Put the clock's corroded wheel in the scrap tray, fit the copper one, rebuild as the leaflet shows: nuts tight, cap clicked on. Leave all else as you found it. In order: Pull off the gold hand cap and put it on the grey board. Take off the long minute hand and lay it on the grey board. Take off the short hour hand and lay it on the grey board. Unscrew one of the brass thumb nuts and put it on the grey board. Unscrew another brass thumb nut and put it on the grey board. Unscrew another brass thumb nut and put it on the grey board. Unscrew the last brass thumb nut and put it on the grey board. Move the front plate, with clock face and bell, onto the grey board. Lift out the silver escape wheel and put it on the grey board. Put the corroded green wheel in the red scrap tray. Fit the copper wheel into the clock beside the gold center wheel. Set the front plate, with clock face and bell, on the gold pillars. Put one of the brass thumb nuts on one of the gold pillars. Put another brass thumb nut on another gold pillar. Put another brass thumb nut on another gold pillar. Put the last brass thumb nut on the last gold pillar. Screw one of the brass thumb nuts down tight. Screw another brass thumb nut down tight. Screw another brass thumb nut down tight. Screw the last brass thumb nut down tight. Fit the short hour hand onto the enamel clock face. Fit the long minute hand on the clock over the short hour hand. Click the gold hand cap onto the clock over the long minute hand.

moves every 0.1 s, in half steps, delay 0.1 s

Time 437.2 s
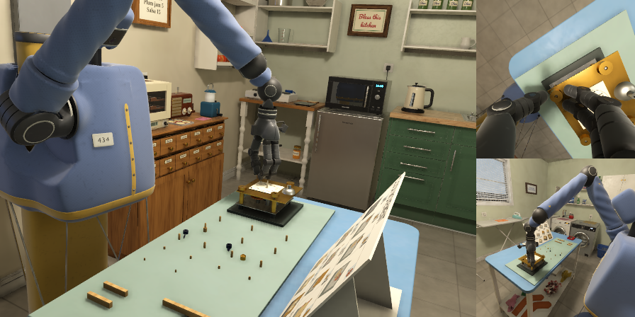C515 R527586550500600499564499423027t500475676i515524678m485524678e441436503

R497502499501412502500i500495500e501500509
R499502498501424502500t500504500i500495500m500495500e506506494
R500500500502454499500t500504500i500495500m500495500
Rt500499500i500495500m500495500
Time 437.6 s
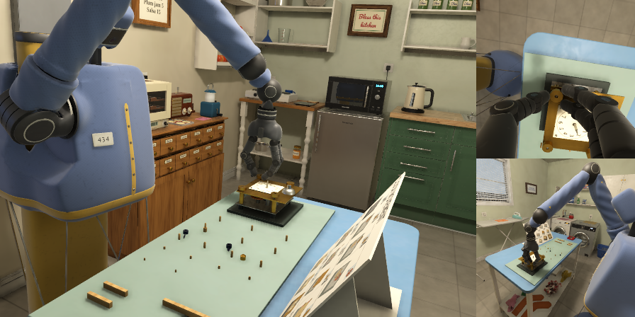C515 R527587549500600500595500470019t500478676i515519678m485519678e441436504

R497498502500498500500t500499500i500495500m500495500
Ri500494500m500499500
Rt500504499i500498499m500498499
R499500503500510500500t500507498i500496498m500496498
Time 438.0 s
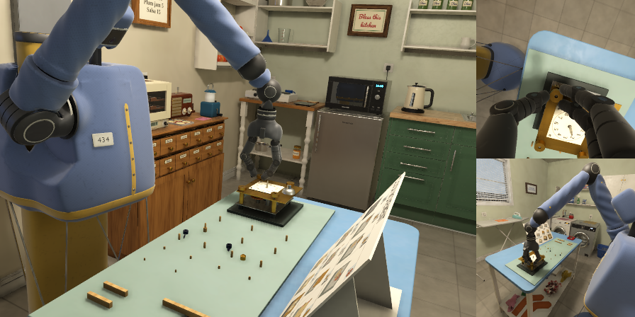C515 R527587549500600500597500477016t500478677i515515679m485516679e441436504

R498498504498548501500t500509497i500494496m500494497
R499498503497586499500i500494497
R499500503499602498500t500507498m500493498
R501498502499604498500
